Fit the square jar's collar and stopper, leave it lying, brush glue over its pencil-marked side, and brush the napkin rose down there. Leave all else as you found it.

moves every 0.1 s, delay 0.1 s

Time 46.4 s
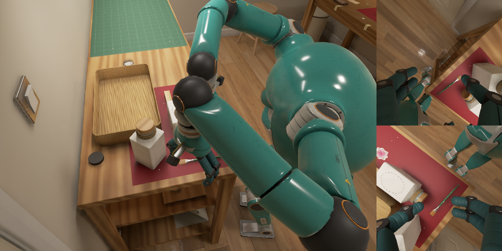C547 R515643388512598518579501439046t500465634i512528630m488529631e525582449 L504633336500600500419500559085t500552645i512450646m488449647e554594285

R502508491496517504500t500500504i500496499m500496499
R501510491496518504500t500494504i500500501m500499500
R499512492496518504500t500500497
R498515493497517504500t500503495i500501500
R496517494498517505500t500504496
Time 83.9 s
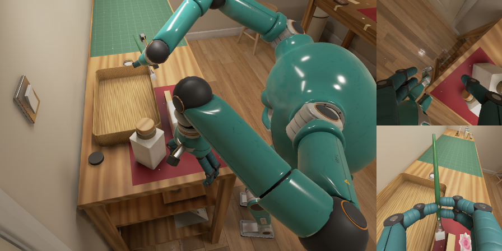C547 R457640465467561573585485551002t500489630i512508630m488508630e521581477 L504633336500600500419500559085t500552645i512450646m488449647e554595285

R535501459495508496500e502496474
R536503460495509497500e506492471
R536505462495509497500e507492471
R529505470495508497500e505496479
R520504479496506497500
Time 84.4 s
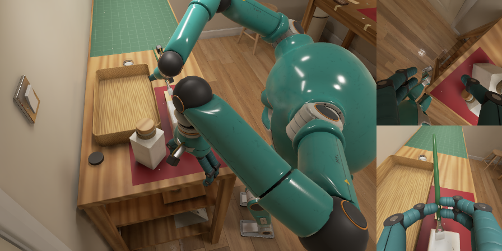C547 R477641443482568571591483539002t500489630i512508630m488508630e523578463 L504633336500600500419500559085t500552645i512450646m488449647e554595285

R512503489497504498500
R506502495
R502501498
hold
R500500499
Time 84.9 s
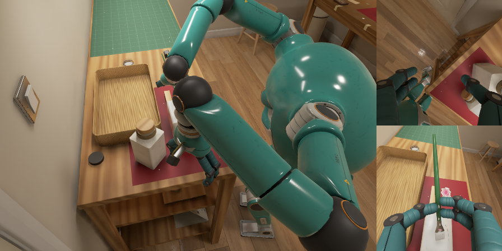C547 R484643437488572569592483534002t500489630i512508630m488508630e524578459 L504633336500600500419500559085t500552645i512450646m488449647e554595285

hold
hold
hold
R508505492
R515510482
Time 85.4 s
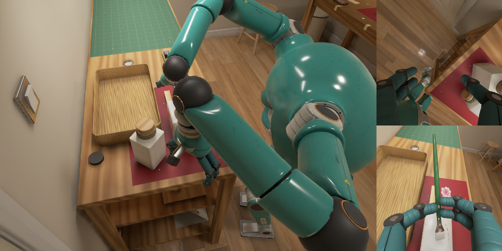C547 R484643436488572569592483534002t500489630i512508630m488508630e524578459 L504633336500600500419500559085t500552645i512450646m488449647e554595285

R519512477499500500500
R519512477
R515514482
R511515488
R504513499
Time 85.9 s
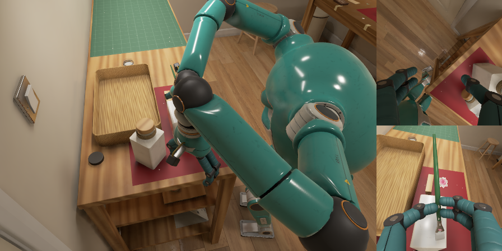C547 R493649426488572568592483534002t500489630i512508630m488508630e525581452 L504633336500600500419500559085t500552645i512450646m488449647e554595285

R499510509
R495506519
R494502525
R493500529500501499500
R493500529
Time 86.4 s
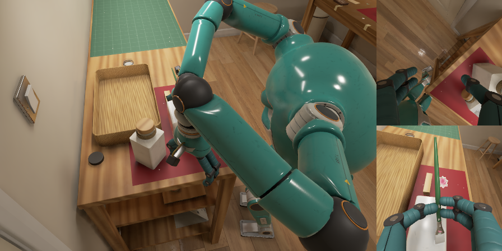C547 R492653432488573568592483534002t500489630i512508631m488508630e523582457 L504633336500600500419500559085t500552645i512450646m488449647e554595285

R493501529
R493500528
R492500528
R490500525e501496516
R488501509
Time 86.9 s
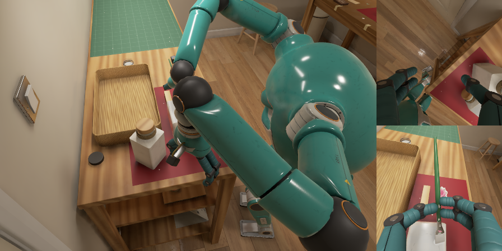C547 R488653447489573568593482533002t500489630i512508631m488508630e522580470 L504633336500600500419500559085t500552645i512450646m488449647e554595285

R488500491501500501500
R495501478
R502501472
R506501471
R508501471
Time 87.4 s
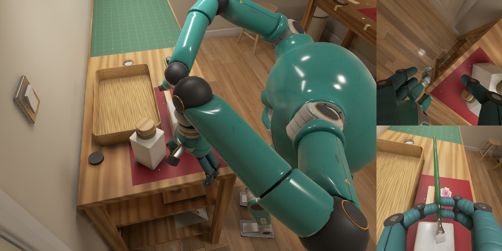C547 R485653443489572568593483533002t500489630i512508631m488508630e521582464 L504633336500600500419500559085t500552645i512450646m488449647e554594285

R508501470
R508501470
R508501471
R506501472
R497501480
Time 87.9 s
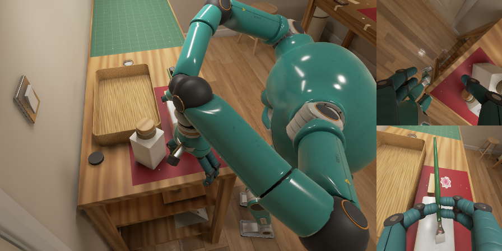C547 R489653428489572568593483533002t500489630i512508631m488508630e523585452 L504633336500600500419500559085t500552645i512450646m488449647e554594285

R489501490
R487501504
R488501516
R491501524
R493501527
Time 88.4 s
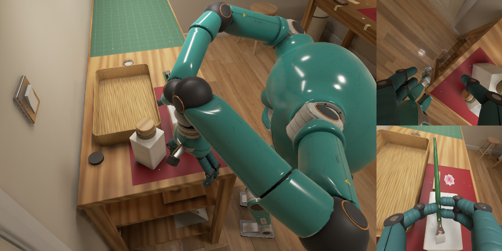C547 R485653425489572568593482533002t500489630i512508631m488508630e522588449 L504633336500600500419500559085t500552645i512450646m488449647e555594285

R493500528
R493500529
R493500529
R493498527e502491521
R496490520
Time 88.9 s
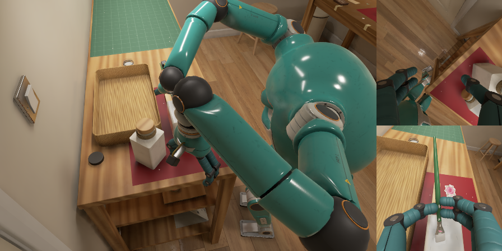C547 R480654440489572568593483533002t500489630i512508631m488508630e520585461 L504633336500600500419500559085t500552645i512450646m488449647e555594285

R499481513500500500500
R504477503
R508479496
R507486495
R504493497
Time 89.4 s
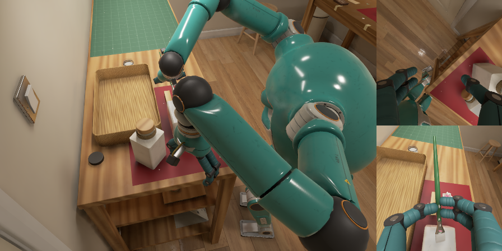C547 R481645446489572568593483534002t500489630i512508631m488508630e523578467 L504632336500600500419500559085t500552645i512450646m488449647e554594285

hold
R500499499
hold
hold
hold
